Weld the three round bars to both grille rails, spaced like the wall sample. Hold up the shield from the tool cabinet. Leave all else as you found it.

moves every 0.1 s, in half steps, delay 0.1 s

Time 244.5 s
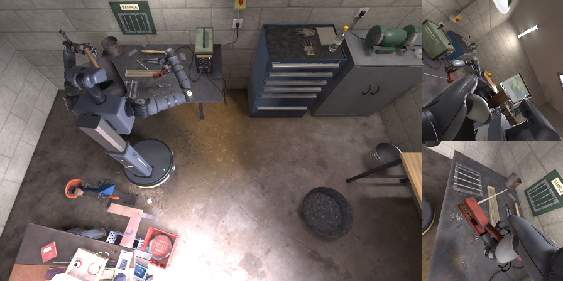C565 R402806544515599495414516548023t517527624i520567626m504563625r488559622l473561609e450788478 L305731504545482412411498455022t515472624i521435625m504436625r487436622l473439609e231808505

R440460517493470483500 L555522463493528495500
R440462517493470483500 L553522461493526497500
R442464517493472481500e445444561 L543518465495524497500
R447472520492474477500e451432548 L533512475495518497500
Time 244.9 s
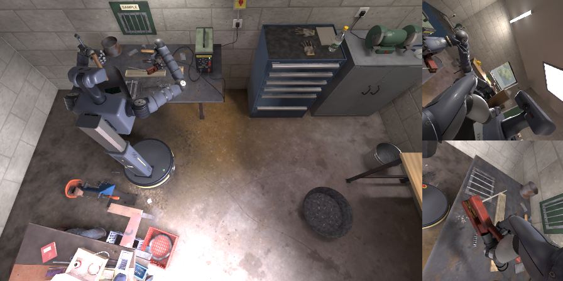C565 R391799548528596493409528529023t517527624i520567626m504564625r488559622l473561609e440783490 L315735497527478406404499473022t515472624i521436625m504436625r487436621l473439609e240812508

R457484525494480473500t496524492e448436544 L516504487
R467496525493486471500e445446539 Le502500502
R478506528495492468500e452452528
R488512526497496468500e457460521
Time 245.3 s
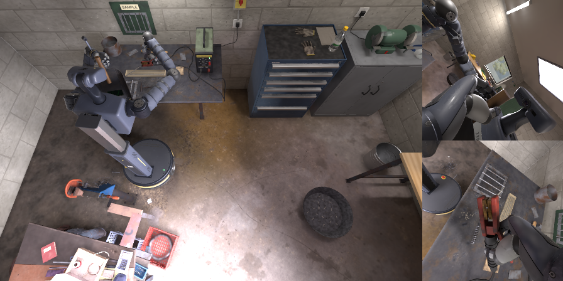C565 R383796553547588493413548513024t515527624i520566626m504565626r488559621l473561609e428770500 L319737494519476405402500481022t515472624i521435625m504436625r487436621l473439609e246814509

R495512521498498476500i500484495m500492497l500498499e462472518
R498508512500500484500e474482512
R499502504501498492500e487490506
R498498500502498498500 L499498496
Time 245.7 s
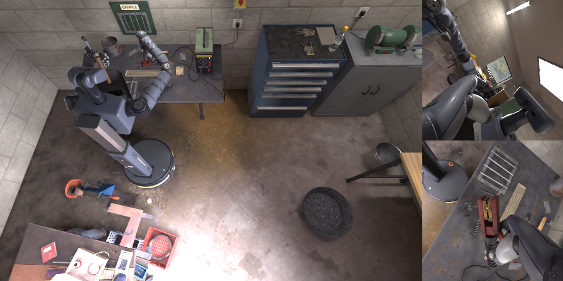C565 R382799558563577491424564511023t515527624i521566626m504565626r488559621l472561609e420764504 L319737494519476405402500480022t515472624i520435625m504436625r487436621l473439609e246814509

R498496498
L500498498498500500500
hold
hold
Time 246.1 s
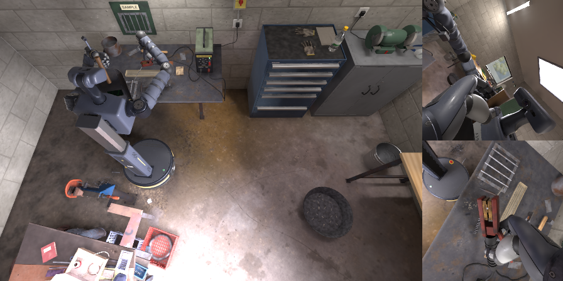C565 R382799558564576491424565511023t515527624i521566626m504565626r488559621l472561609e419763505 L319737494519476405402500480022t515472624i520435625m504436625r487436621l473439609e245814509

R498496498
R495494497
hold
hold
Rl502499500
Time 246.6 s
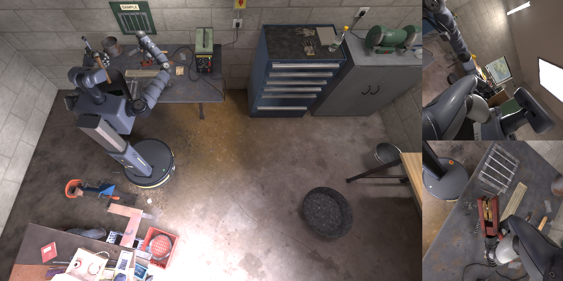C565 R382799558564576491424564511023t515527624i521566626m504565626r488559621l473561609e419763505 L319737494519476405402500480022t515472624i520435625m504436625r487436621l473439609e245814509

Lt505463483m501510496r500505499
R495504505
R486516514
R483524519
R483524519 L498498498
R484520515l500499500
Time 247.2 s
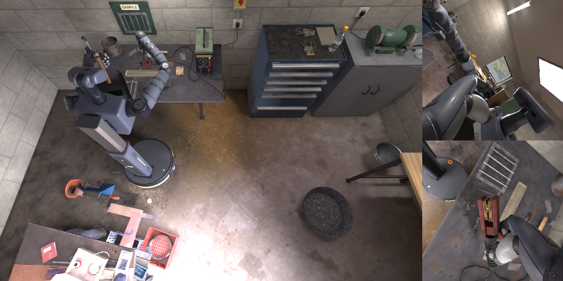C565 R380803561564576491424565511023t515527624i521566626m504565626r488559621l473561609e415765507 L319737494519476405402500480022t515472624i521435625m504436625r487436622l473439609e245814509

R487514510
R491510505
R492508503
R494504501
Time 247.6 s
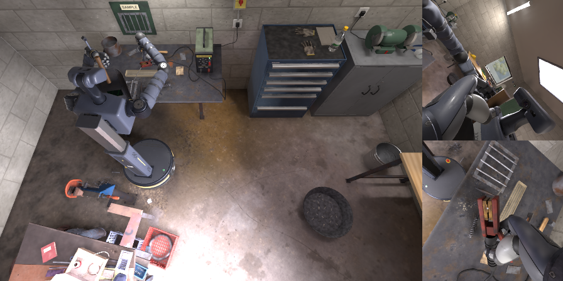C565 R378806563564576491424564511023t515527624i521566626m504565626r488559621l473561609e413766508 L319737494519476405402500480022t515472624i521435625m504435625r487436622l473439609e245814509

R496500501
R498498498
R496498499
R496498499
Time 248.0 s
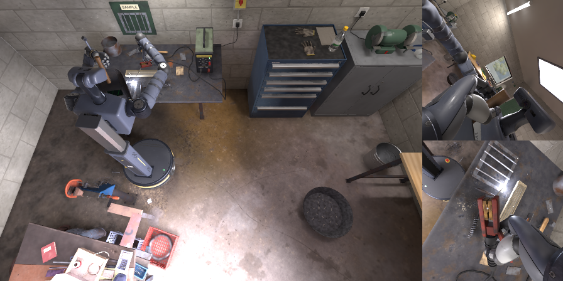C565 R377807563564576491424565511023t515527624i521566626m504565626r488559621l473561609e413767508 L319737494519476405402500480022t515472624i521435625m504435625r487436622l473439609e245814509

R496498499
hold
R496498499
hold
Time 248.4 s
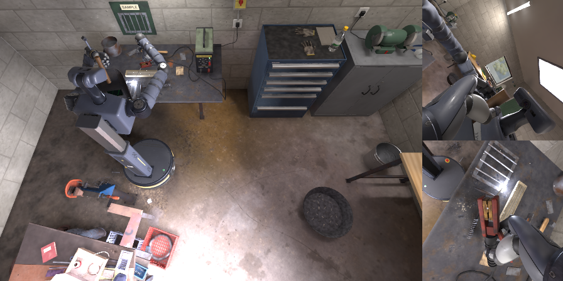C565 R377808563564576491424564511023t515527624i521566626m504565626r488559621l473561609e413767508 L319737494519476405402500480022t515472624i521435625m504435625r487436622l473439609e245814509

R496498501
R496498501
R496500499
hold
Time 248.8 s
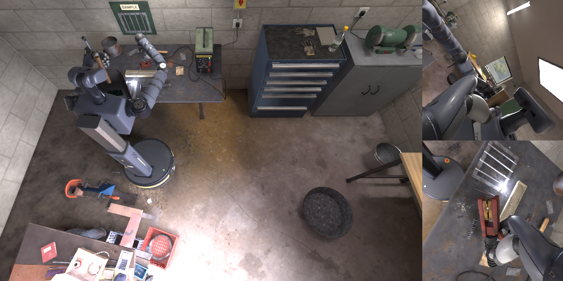C565 R376808564564576491424564511023t515527624i521566626m504565626r488559621l473561609e412767508 L319737494519476405402500480022t515472624i521435625m504435625r487436622l473439609e245814509

R498498498
hold
R496498501
hold
R496498499
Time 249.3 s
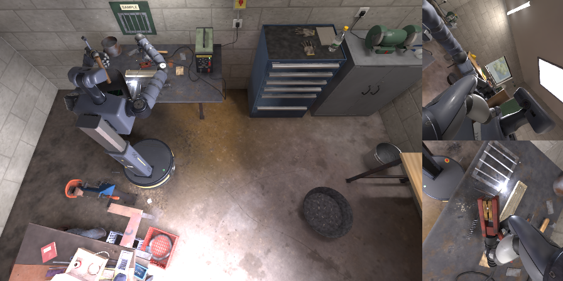C565 R376809564564576491424564511023t515527624i521566626m504565626r488559621l473561609e412768508 L319737494519476405402500480022t515472624i521435625m504435625r487436622l473439609e245814509

R498498498
R498498498t499523493i500485496m500491496l500498499
R498498498
R496498499
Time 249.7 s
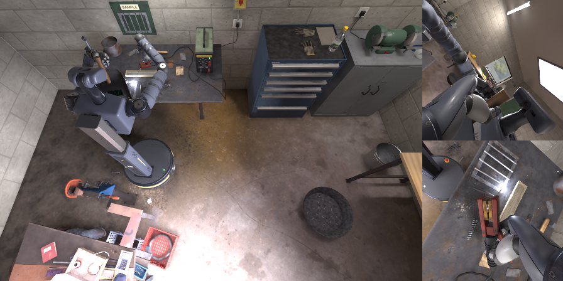C565 R375809564564576491424564511024t515527624i521566626m504565626r488559621l473561609e412768508 L319737494519476405402500480022t515472624i521435625m504435625r487436622l473439609e245814509

R496498499
Rt498522493i499487496m500492496r500498499l501499500 Lt503463484r501506498
R498498500
R498500500t498521493
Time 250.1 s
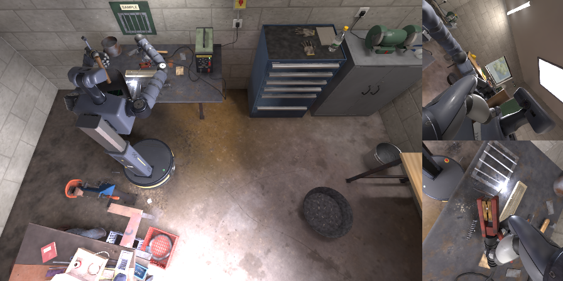C565 R375809564564576491424565511024t515527625i521566626m504564625r488559621l473560609e411768508 L319737494519476405402500480022t515472624i521435625m504436625r487436622l473439609e245814509

Rt499522493l500499500
R496498499i500486496
hold
R496498499
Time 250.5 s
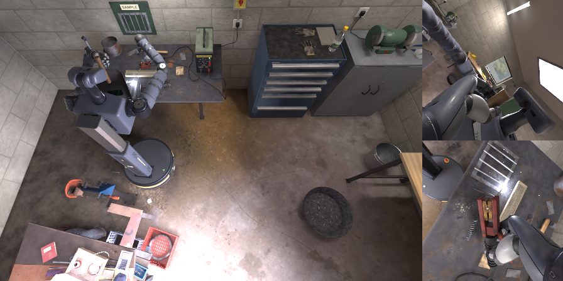C565 R375810564564576491424564511024t515527625i521566626m504564625r487559621l472560609e411768509 L319737494519476405402500480022t515472624i521435625m504436625r487436621l473439609e245814509

hold
hold
R498498500
R496500499
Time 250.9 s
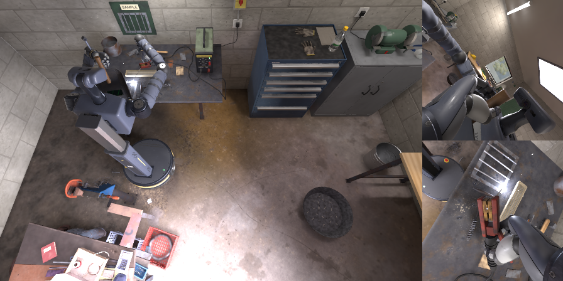C565 R375810564564576491424564511024t515527625i521565626m504564625r487559621l472561609e411768509 L319737494519476405402500480022t515472624i521435625m504436625r487436621l473439609e245815509

R496500499
hold
R498498500
R496498499
